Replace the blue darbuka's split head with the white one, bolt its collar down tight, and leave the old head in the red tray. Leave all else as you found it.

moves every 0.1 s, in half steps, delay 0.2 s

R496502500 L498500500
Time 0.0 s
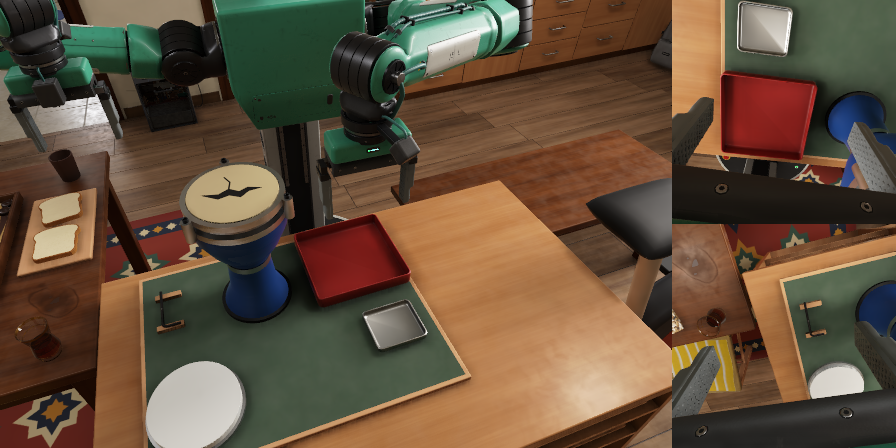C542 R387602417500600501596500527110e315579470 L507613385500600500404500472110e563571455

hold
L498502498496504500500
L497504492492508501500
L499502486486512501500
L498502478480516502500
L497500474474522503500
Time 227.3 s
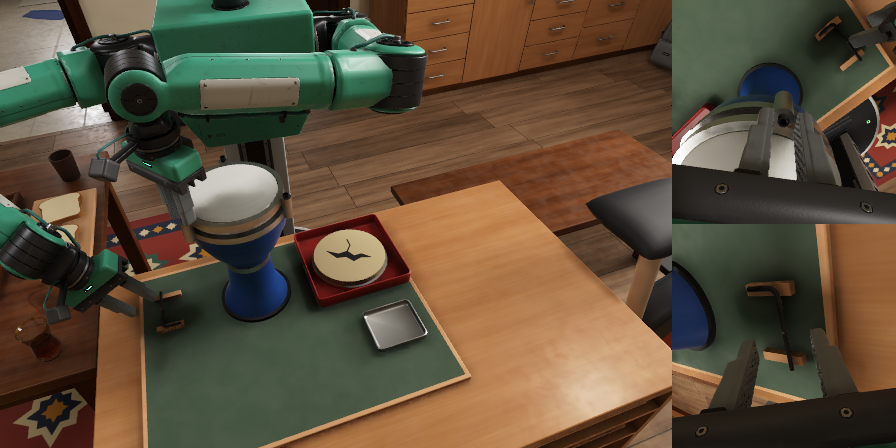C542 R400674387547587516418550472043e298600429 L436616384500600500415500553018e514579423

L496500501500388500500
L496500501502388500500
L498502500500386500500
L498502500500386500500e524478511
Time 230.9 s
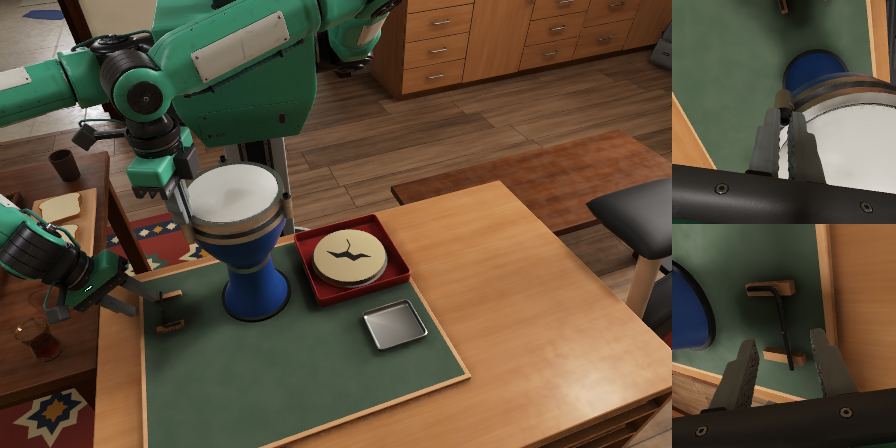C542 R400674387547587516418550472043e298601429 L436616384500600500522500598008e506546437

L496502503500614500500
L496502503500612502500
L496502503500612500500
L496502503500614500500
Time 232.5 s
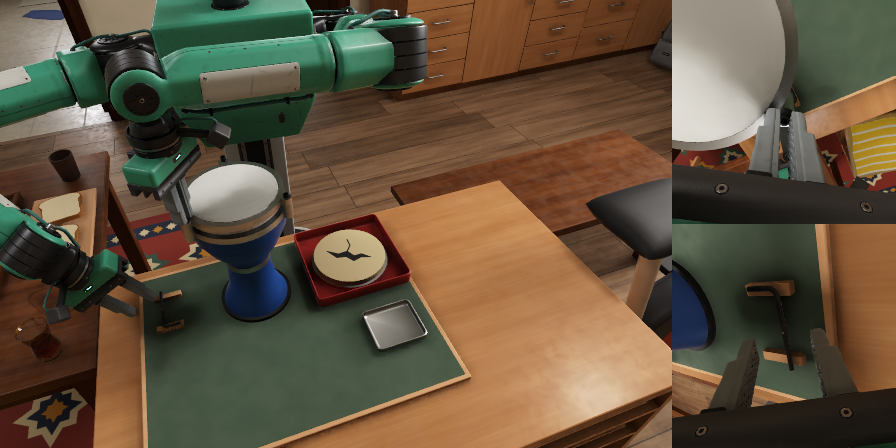C542 R399674387547587516418550472043e298600429 L436616384499600500471500404008e515571426

L498500502500612498500
L498500502502614500500
L498500502502614500500
L498500500500606500500
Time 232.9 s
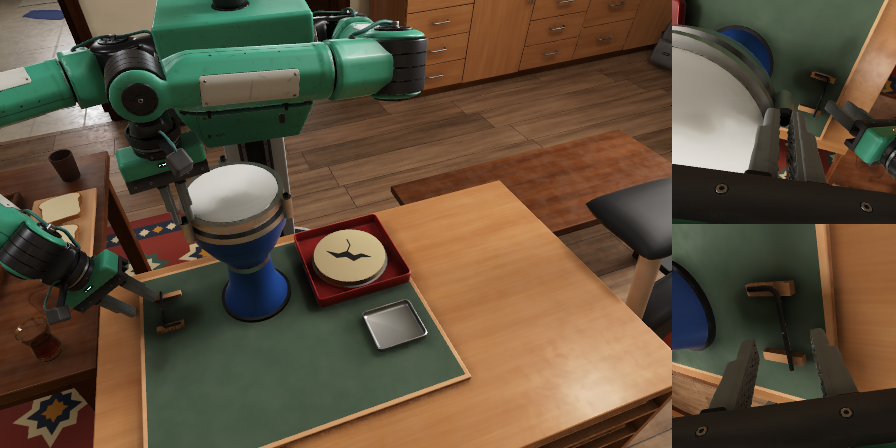C542 R400674387547587516418550472043e298601429 L436616384500600500406500465008e514574425

L498502500500590500510
L498502500500554500509
hold
hold
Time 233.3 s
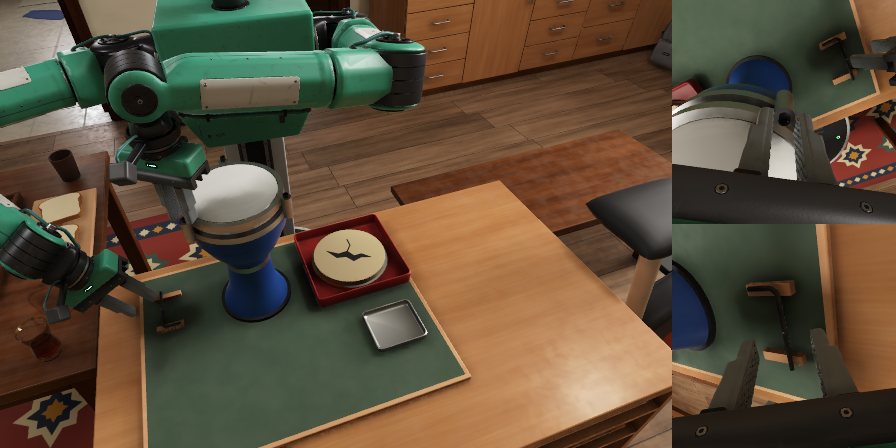C542 R400674387547587516418550472043e298601429 L436616384500600501404500530018e514578424

L496500503500496500500
L496498503500474500500
L496498501500446498500
L498498500500420498500
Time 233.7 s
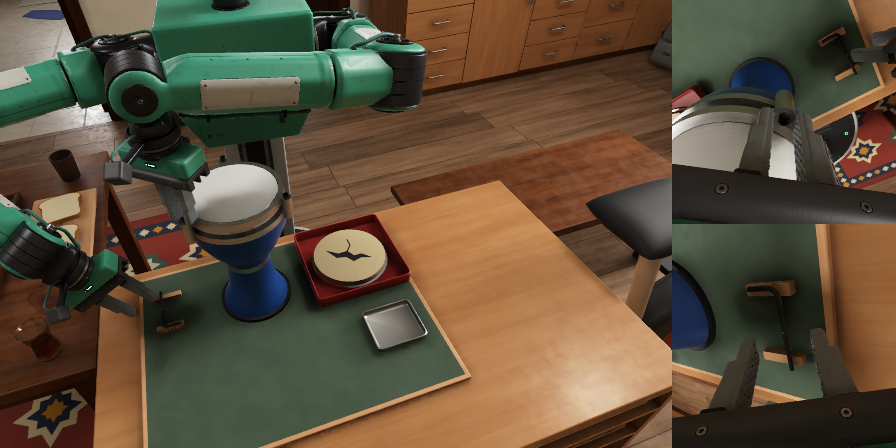C542 R400674387547587516418550472043e298601429 L436616384500600501406500535017e514578423

L496496501500402500500
L496496501500392500500e526478510
L498496500500390500500
L498496502500392500500
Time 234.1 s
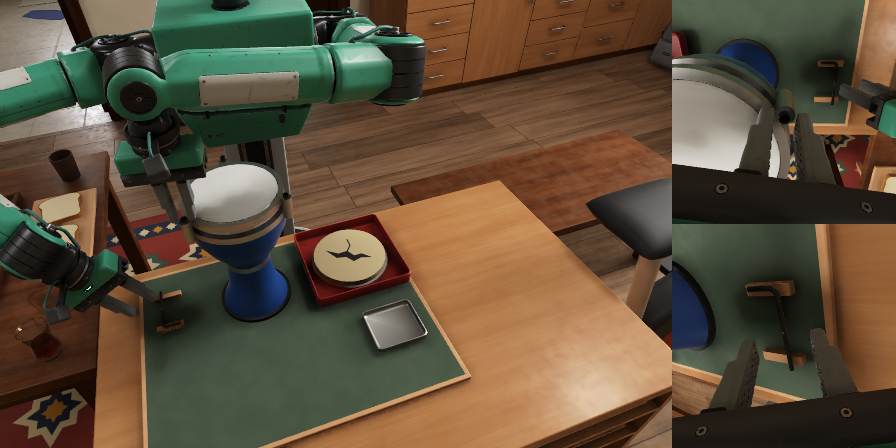C542 R400674387547587516418550472043e298601429 L436615384500600501403500475017e514576424

L496498501500392500500
L498498500500390498500
L498496500500390498500
L496496503500392500500
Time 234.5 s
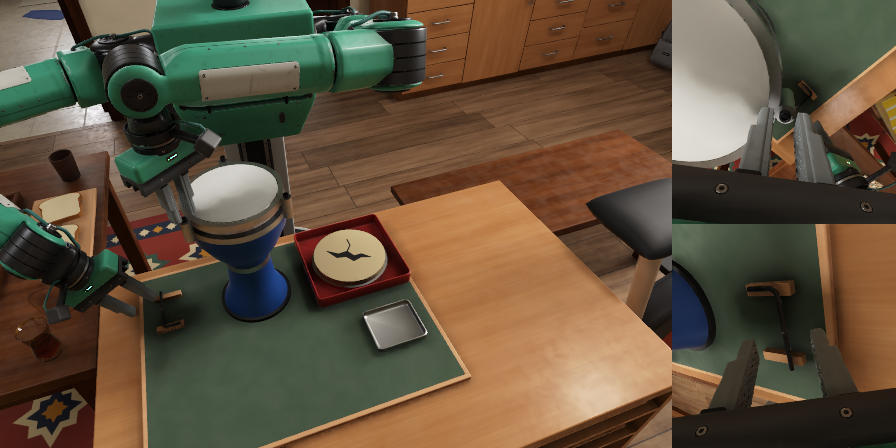C542 R400674387547587516418550472043e298600429 L436614384499600501442500418017e514571425

L497496505500396500505e524474515
L500498516500420500500
L505500536500444500500
L511502563500458500500
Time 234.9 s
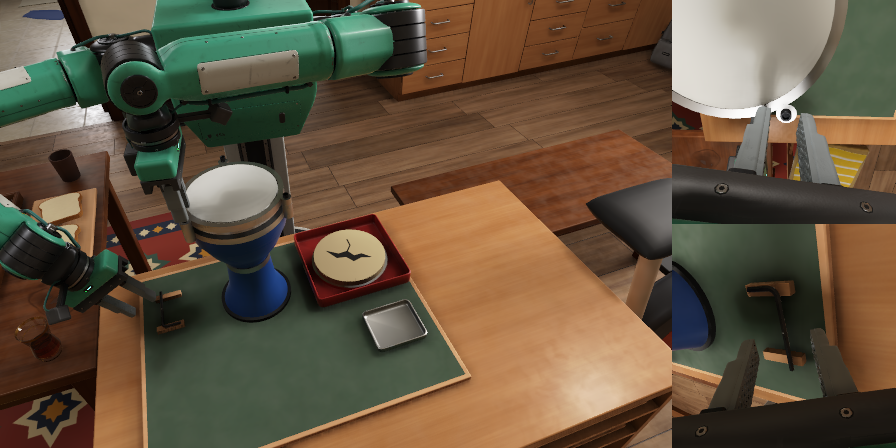C542 R400674387547587516418550472043e298600429 L436613385500600500525501403022e514566427

L514500585500462498500
L516500599500462498500
L515500605500462500500
L517500603500462500500
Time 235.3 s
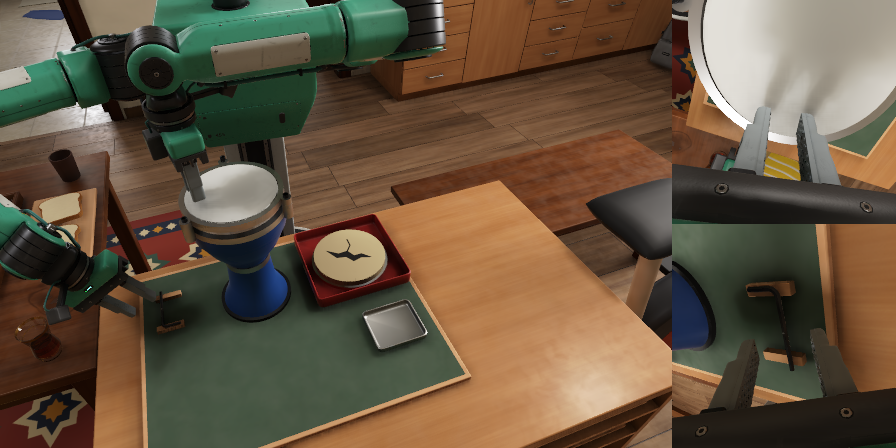C542 R400674387547587516418550472043e298600429 L439613399500600500554500416022e521561431

L516500595502462500500e558470538
L510500573502460500500
L505502550502456500500
L502504526502434500500
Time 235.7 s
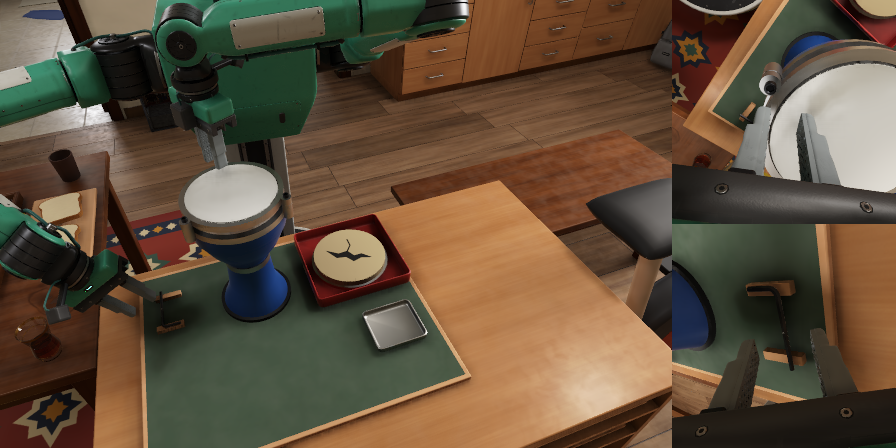C542 R400674387547587516418550472043e298601429 L443613419499600499575500434022e529554437

L499504508500408500500
L496504503500394500500e513456536
L496504501500392500500
L496504501500390498500
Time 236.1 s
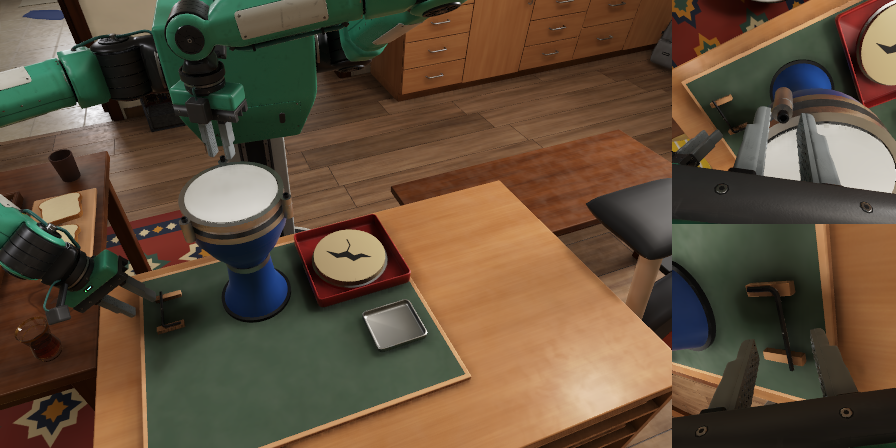C542 R400674387547587516418550472043e298601429 L444614424499600499598501483022e530548441

L498504500502390498500
L498504500500392500500
L498504500500400500500
L498504502500436500500
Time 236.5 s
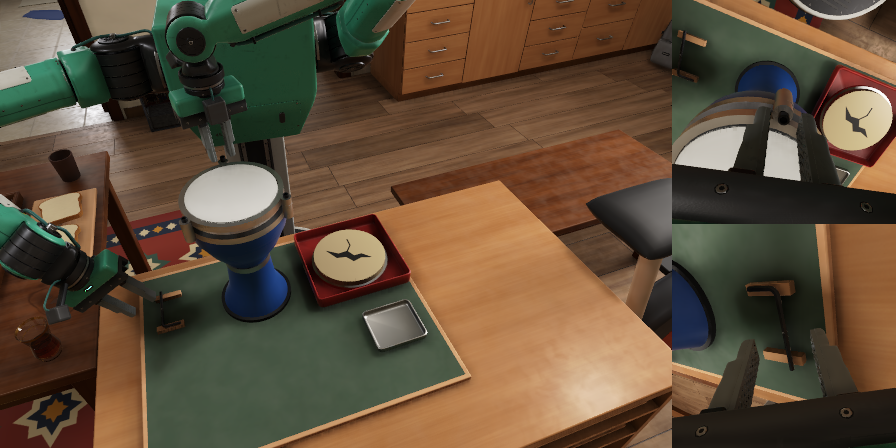C542 R400674387547587516418550472043e298600429 L444614424500600500586500550022e526538448

L496502501500474500500
hold
hold
L498502502500476500500e515486520
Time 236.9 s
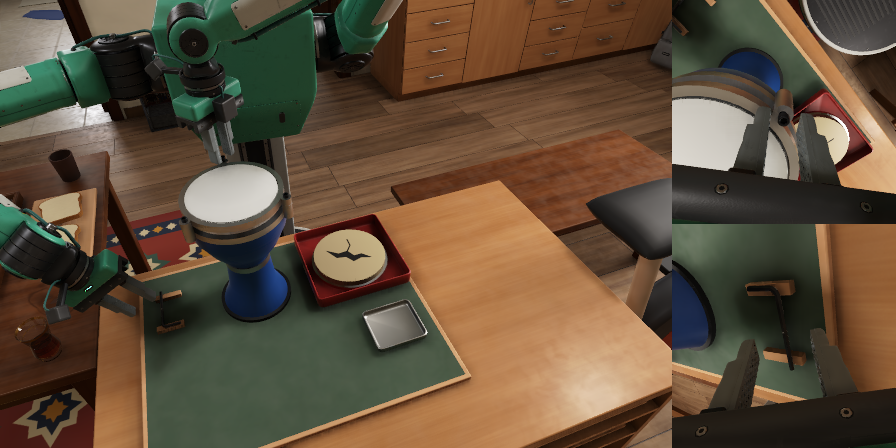C542 R400674387547587516418550472043e298600429 L444615424500600500552500585022e523532452

L498504502500452498500
L496502503500462498500
hold
hold
